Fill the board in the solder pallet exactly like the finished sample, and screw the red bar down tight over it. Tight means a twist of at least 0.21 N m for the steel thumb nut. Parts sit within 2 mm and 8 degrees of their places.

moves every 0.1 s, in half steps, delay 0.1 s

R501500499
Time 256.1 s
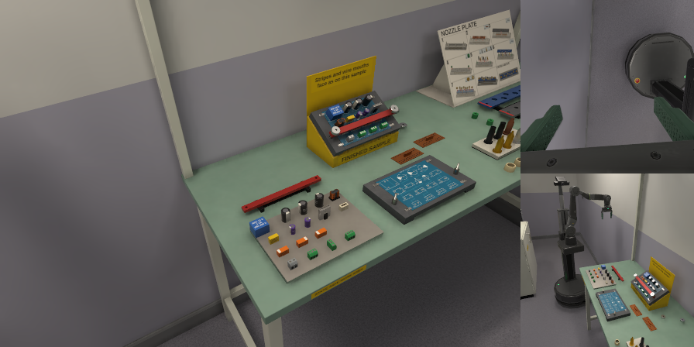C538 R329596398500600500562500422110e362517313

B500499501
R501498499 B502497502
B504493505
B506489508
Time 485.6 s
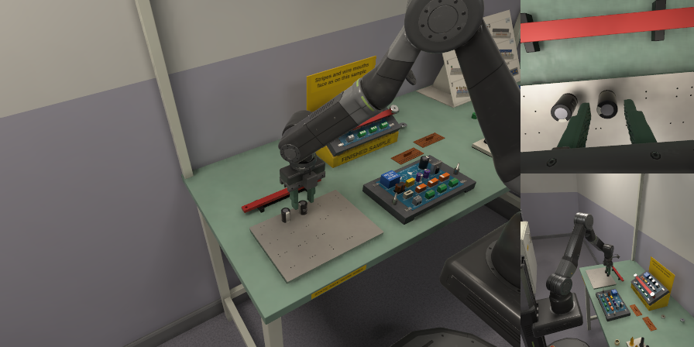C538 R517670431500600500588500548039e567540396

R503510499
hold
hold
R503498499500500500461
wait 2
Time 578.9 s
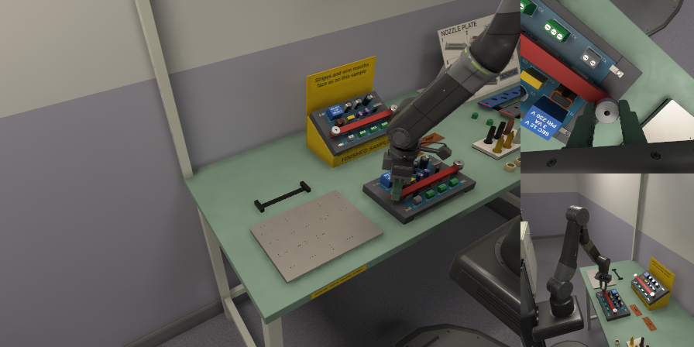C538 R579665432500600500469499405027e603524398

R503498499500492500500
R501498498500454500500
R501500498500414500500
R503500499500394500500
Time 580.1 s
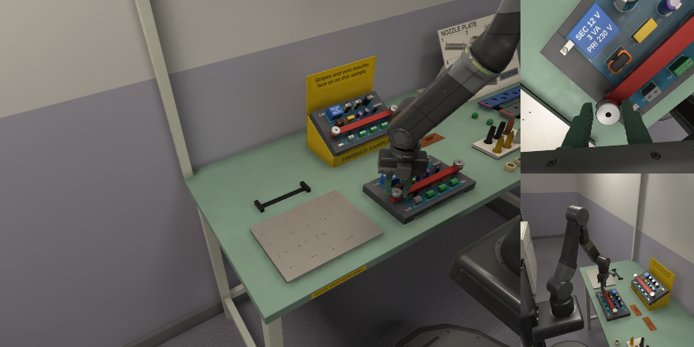C538 R579665432500600500599500489034e603524398

R502500501500390500500
R501500498500388500500
R501500498500388500500
R501498498500390500500
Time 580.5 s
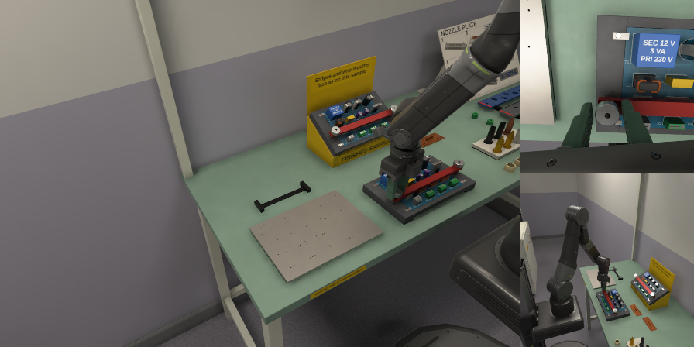C538 R579665432500600500575500566034e603524398

R503498499500390500500
R502500501500390500500
R502500501500388500500
R500500500500388500500
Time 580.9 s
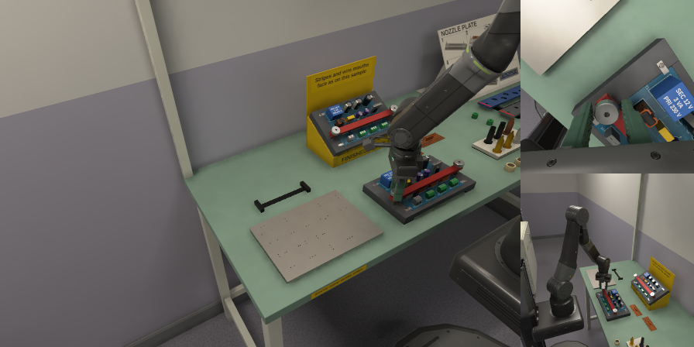C538 R579665432500600500502500600034e603524398

R501498498500390500500
R501498498500390500500
R501500498500388500500
R503500499500388500500
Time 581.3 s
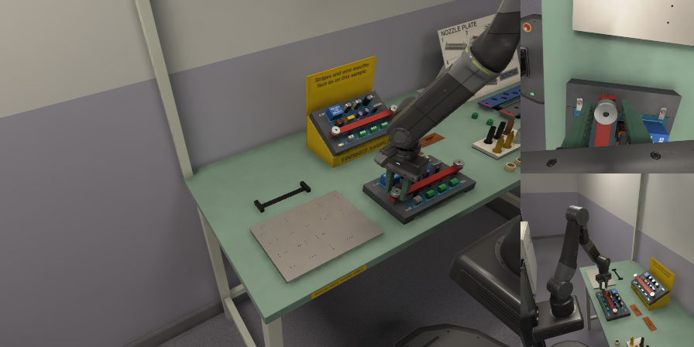C538 R579665432500600500428500569034e603524398

R502500501500390500500
R502498501502390501500
R501498498502388501500
R501498498500388500500
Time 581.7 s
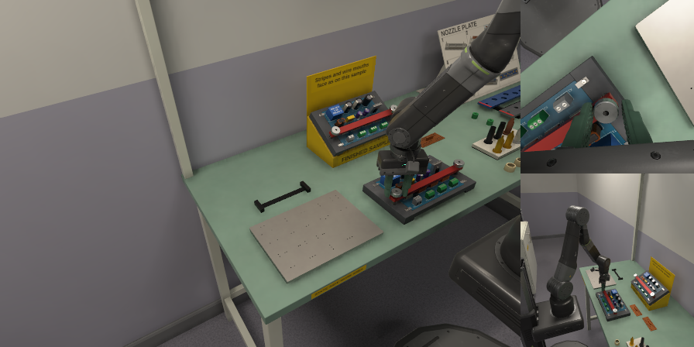C538 R579665432500600500400500494034e603524398

R500500500500398500500
R502500501500436500500
R503500499500476500500
hold
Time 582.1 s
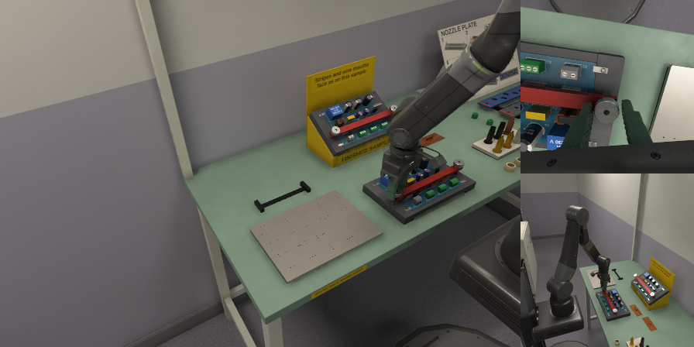C538 R579665432500600500427500432034e603524398

R501500498500500500466
hold
hold
hold
hold
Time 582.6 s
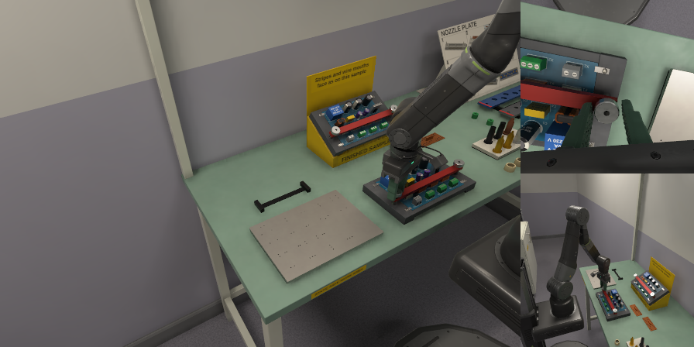C538 R579665432500600500428500430032e603524398

hold
R500498500500508500500
R500498500500546500500
R500498500500588500500
